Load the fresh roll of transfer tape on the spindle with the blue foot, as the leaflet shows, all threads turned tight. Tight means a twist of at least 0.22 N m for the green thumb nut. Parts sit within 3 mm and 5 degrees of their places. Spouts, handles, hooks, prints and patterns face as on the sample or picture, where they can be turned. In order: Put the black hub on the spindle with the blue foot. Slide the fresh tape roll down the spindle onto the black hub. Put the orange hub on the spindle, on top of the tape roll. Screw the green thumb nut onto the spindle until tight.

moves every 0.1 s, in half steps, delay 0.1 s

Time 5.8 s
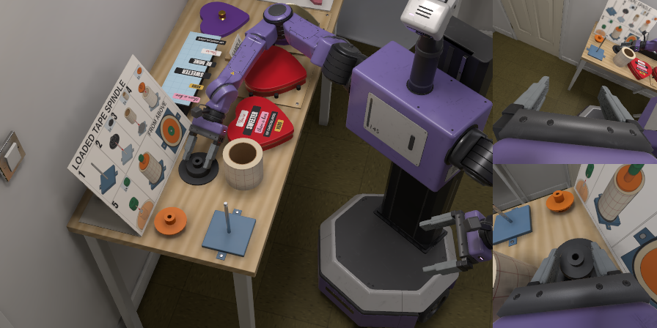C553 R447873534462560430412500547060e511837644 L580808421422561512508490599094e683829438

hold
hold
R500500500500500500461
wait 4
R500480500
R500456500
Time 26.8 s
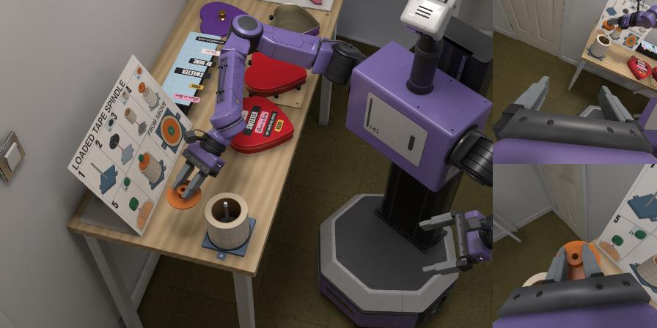C553 R445837483441556442429500571029e485810599 L580808422422561512508490599094e683829438

R611464475
R603474476500496500500
R584490480
R564510486
R537516492500498500500
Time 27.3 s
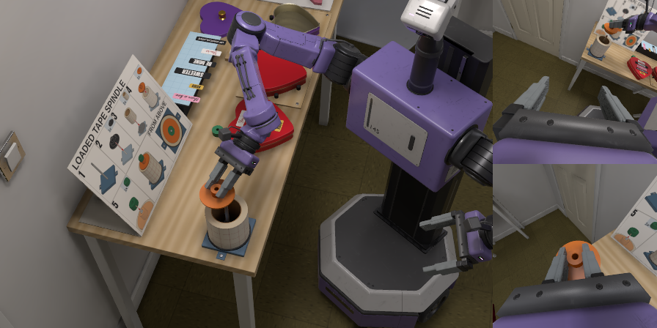C553 R466831478443556440428500569029e486803595 L580808421422561512508490599094e683829438

R516516498
hold
hold
R500500500
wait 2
R500500500
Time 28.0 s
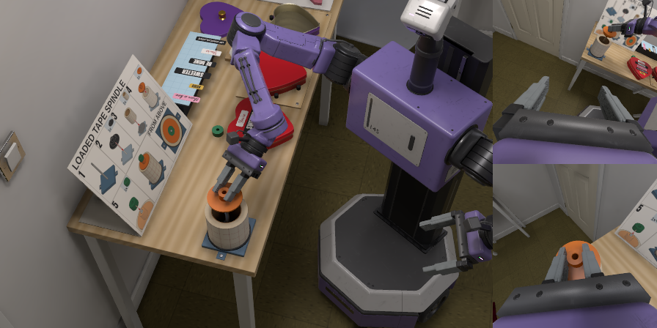C553 R469834477443556440427500568029e486803593 L580808421422561512508490599094e683829438

R500504500
R500508500
R500512500
R500514500
R500514500
R500514500
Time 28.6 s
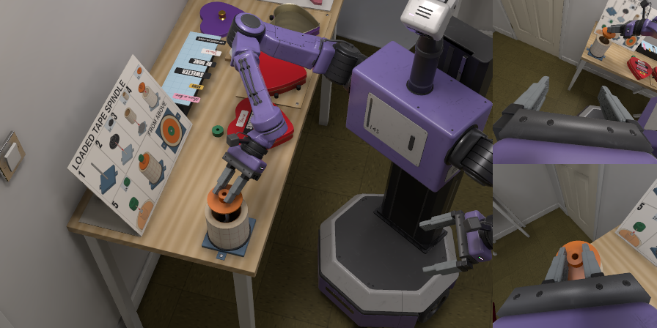C553 R469836477443556440427500568029e486804593 L580808421422561512508490599094e683829438

R500514500
R500514502
R500514502
R500514502
R502514500
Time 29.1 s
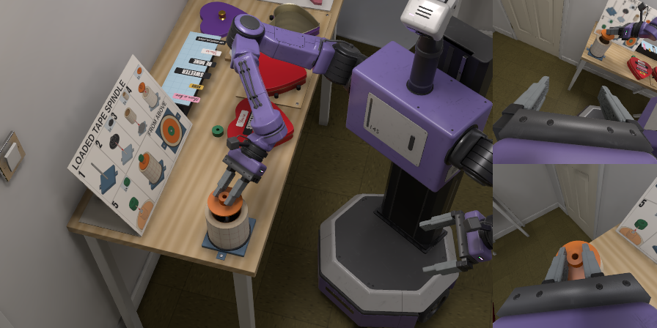C553 R469839477443556440427500568029e486805593 L580808421422561512508490599094e683829438

R502512500
hold
hold
hold
R500512500
R500524500
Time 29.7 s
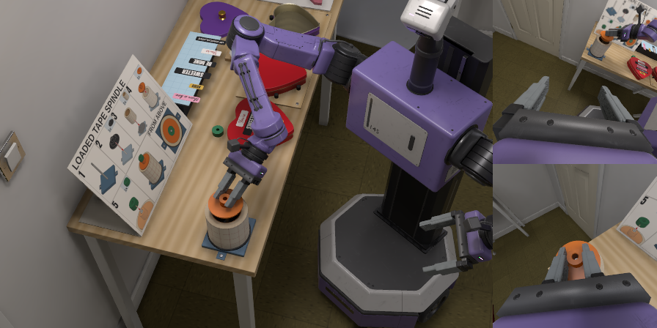C553 R469841477443556440427500568029e486805593 L580808421422561512508490599094e683829438

R500534500
R500534500
R500530500
R500524500
R500516500
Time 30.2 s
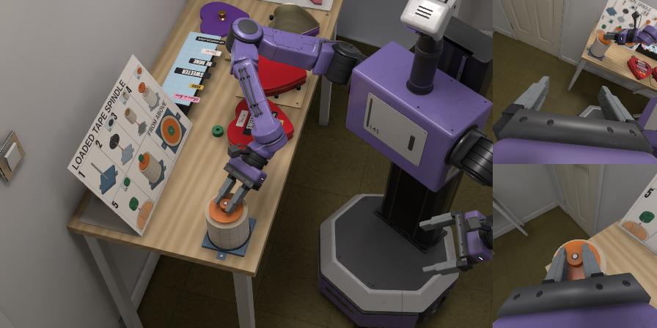C553 R469847477443556440427500568029e485807592 L580808421422561512508490599094e683829438

hold
hold
hold
R500500500500500500521
hold
hold
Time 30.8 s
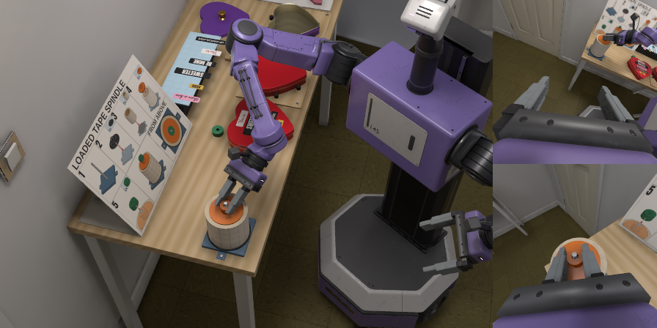C553 R469848477443556440427500568044e485808592 L580808421422561512508490599094e683829438

hold
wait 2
R513486515
R527474533
R542460560501506494500
R544460583505512486500
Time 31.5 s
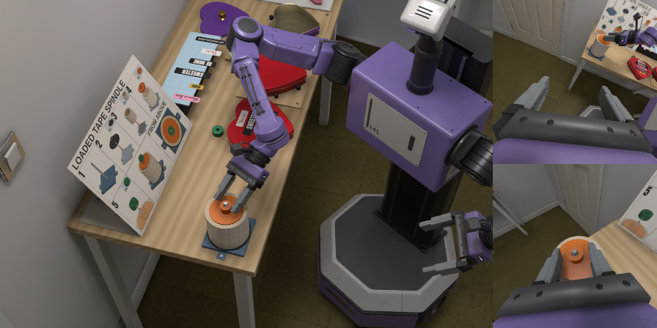C553 R472846480443556440427500568050e485807594 L580808421422561513508490599094e683829438

R532472602508520477500
R515494614511528471510
R494516620513532465500
R480530623514534463500
R474538622514534463500
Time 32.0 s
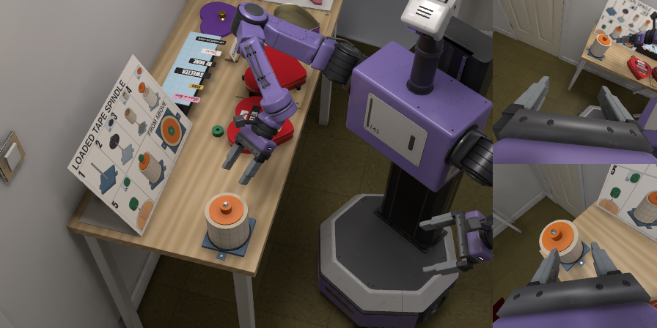C553 R475843504446571454442508581060e489808612 L580808421422561513508490599094e683829438

R472540620514534463500
R472540620514534463500
R472540618514534463500
R472540620514534463500
R474538620516534463500
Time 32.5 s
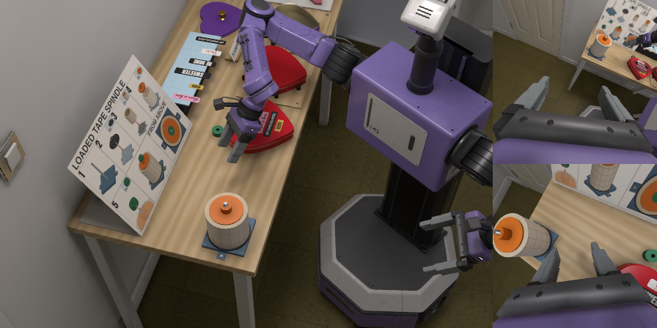C553 R470851528458586472465513593060e495817626 L580808421422561513508490599094e683829438

R474538620516534463500
R474538618516534463500
R476540616514534463500
R476544616514534463500
R477548614514534463500
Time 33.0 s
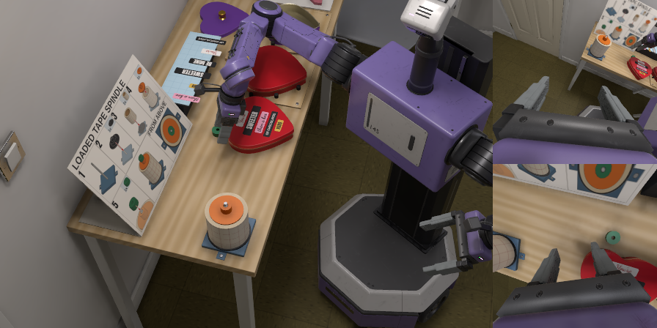C553 R465858550475596487488510599060e500826635 L580808421422561513508490599094e683829438

R479554608514534463500
R483558591513530467500
R489558569511526471500
R492544543508518481500
R498528522
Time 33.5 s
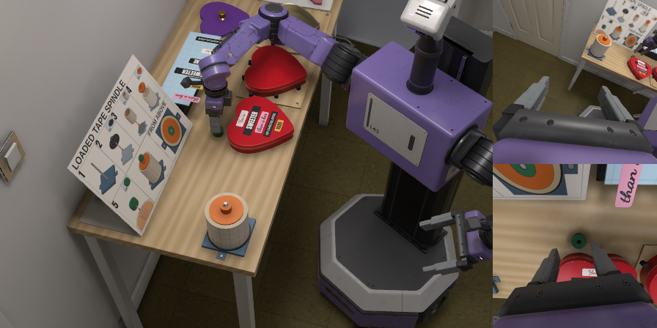C553 R461870570498600499513502599060e506833640 L580808422422561512508490599094e683829438

R499512508502504496500
hold
hold
hold
R500516498
R500530498
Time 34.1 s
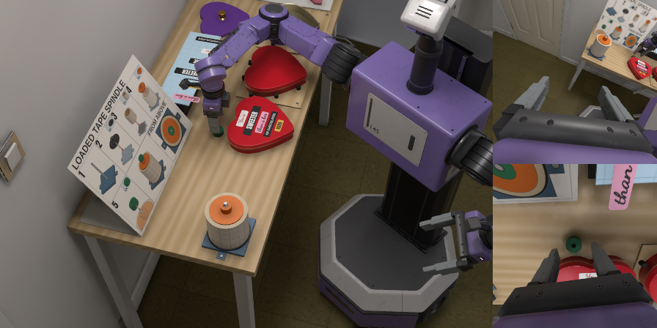C553 R461872571500600500514500599060e506834640 L580808421422561512508490599094e683829438

R502544496
R500546498
R502542498
R502532498
R502518498
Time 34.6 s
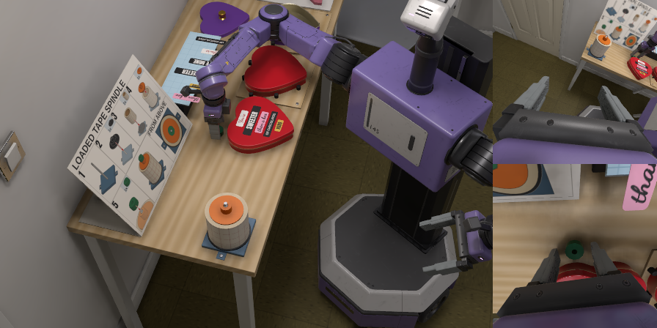C553 R461880570500600500514500599060e507835641 L580808421422561512508490599094e683829438

hold
hold
R500500500500500500460
R500500500500500500460
R500500500500500500460
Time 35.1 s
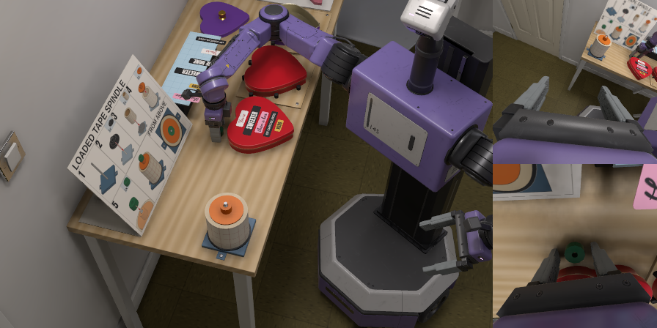C553 R462882570500600500514500599045e507835641 L580808421422561512508490599094e683829438

R500500500500500500466
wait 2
R500480500
R500456500
R498422498500496500500
R501400492500490500500
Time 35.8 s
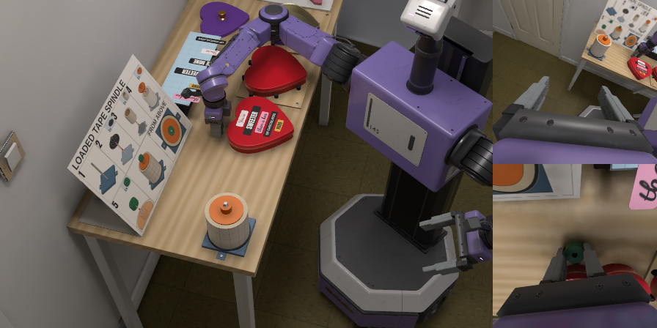C553 R461878570500600500514500599034e506834640 L580808422422561512508490599094e683829438

R502386480502476500500
R506382462502466500500
R506390438502458500500
R510404417500454500500
R512426399500454500500
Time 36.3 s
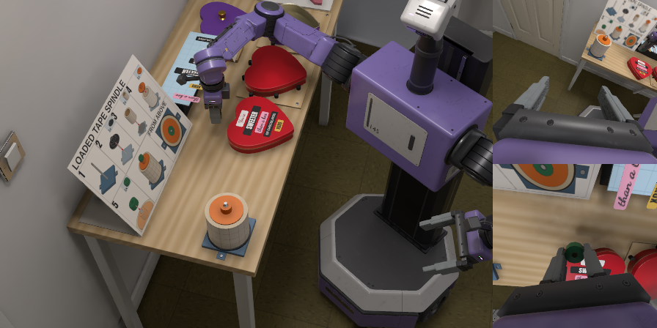C553 R462857565500600500498500600034e501826635 L580808422422561512508490599094e683829438

R513444385498454500500e454434421
R514462377498454500500
R515476371498454500500
R515482369498454500500
R515484369498454500500
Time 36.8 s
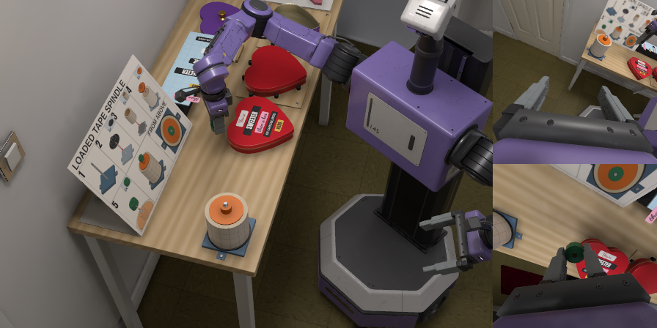C553 R465845539500600501462499592034e490810614 L580808422422561512508490599094e683829438

R515484369498454500500
R513486371498454500500
R513486369498454500500
R513484369498454500500
R513484369498454500500
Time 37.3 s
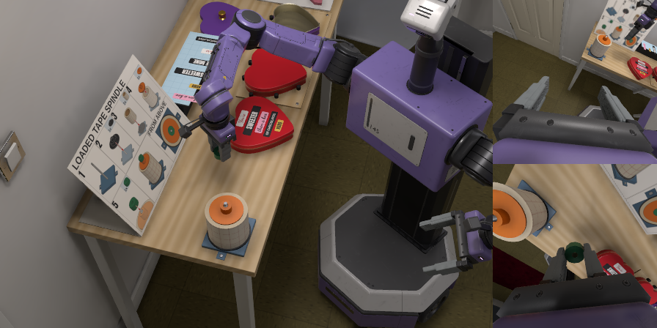C553 R468841512500600501433500575034e487802589 L580808421422561512508490599094e683829438

R513484371498456502500
R512488377498458502500
R511494387498462502500
R509510408500472500500
R505522432
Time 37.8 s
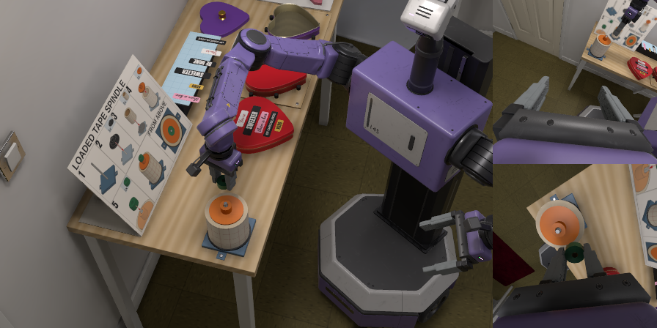C553 R471838488500600500415500553034e490798569 L580808421422561512508490599094e683829438

R500524462
R498520484
R498510496498500502500
hold
hold
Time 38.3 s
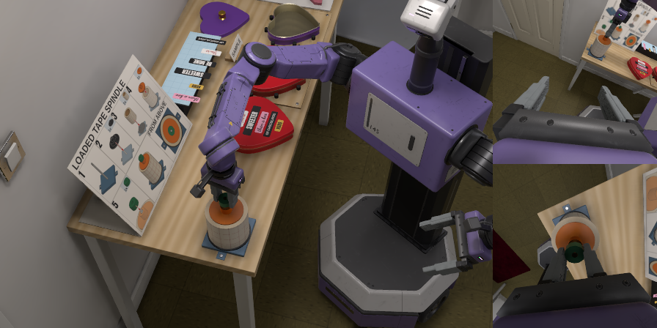C553 R471842479500600500412500547034e492800560 L580808421422561512508490599094e683829438

hold
hold
R498504502
R498506502
R498510502
R500508502
